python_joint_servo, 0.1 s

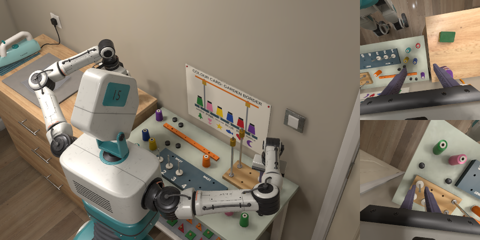R joints 104 62 -117 88 97 -76 11, 484 -406 88, 0 0 -100, -21 98 0, 30. L joints 125 58 -100 100 109 -103 34, 442 310 326, 9 -1 -100, 14 99 0, 90. Torso joints 364. Base. Camera -547 -761 1554, 57 43 -70, 56 -83 -6
right.servo_j([1.812, 1.076, -2.039, 1.534, 1.697, -1.324, 0.200])
right.gripper.move(0.030)
left.servo_j([2.188, 1.014, -1.744, 1.738, 1.904, -1.792, 0.600])
left.gripper.move(0.090)
torso.move(0.364)
base.move(0.000, 0.000, 0.000)

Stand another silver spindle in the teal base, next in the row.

right.gripper.move(0.000)
